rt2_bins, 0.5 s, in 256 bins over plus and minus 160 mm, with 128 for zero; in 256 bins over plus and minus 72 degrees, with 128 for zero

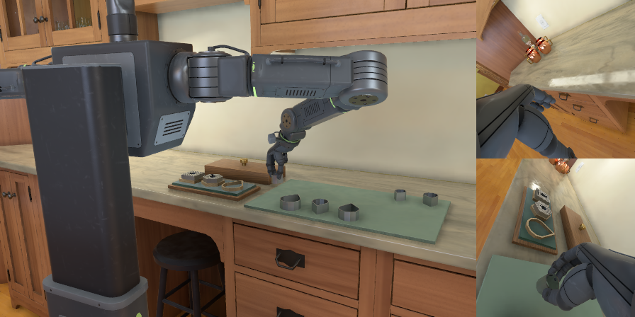R 417 -223 91, 0 -1 -100, 64 77 -1, 18, tips 13 25 104, 20 56 105, 5 54 105, -9 36 47, -18 35 43. L 269 540 201, 0 0 -100, -71 -70 0, 81, tips 13 10 103, 18 -89 104, 3 -90 105, -11 -90 102, -24 -88 86. Base. Camera -660 -617 403, 88 42 -22, 43 -90 -3

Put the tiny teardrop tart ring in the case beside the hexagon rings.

0 143 199 127 128 128 188 246 128 128 128 128 128 128 128 128 128 128 128 128 128 128 128 128 128 128 128 128 128 0 128 128 128 128 128 128 128 128 128 128 128 128 128 128 128 128 128 128
